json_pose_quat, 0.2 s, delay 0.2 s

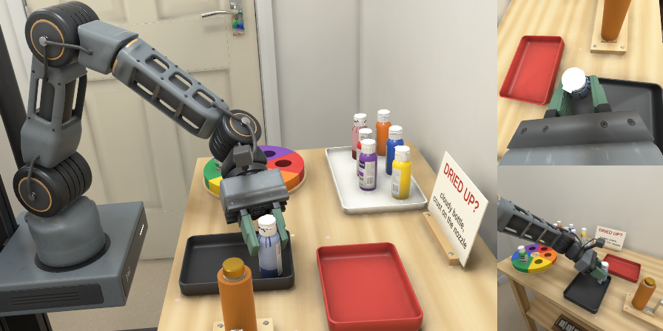R 476 -292 64, 20 -80 -57, -97 -24 0, 32. Base. Camera 474 -928 492, -2 90 -43, 100 -2 -9
{"arm": {"position": [0.476, -0.292, 0.064], "rotation": [0.285, 0.699, -0.545, 0.365], "gripper": 0.032}, "base": [0.000, 0.000, 0.000]}

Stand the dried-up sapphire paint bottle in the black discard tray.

{"arm": {"position": [0.476, -0.292, 0.059], "rotation": [0.284, 0.699, -0.545, 0.365], "gripper": 0.045}}
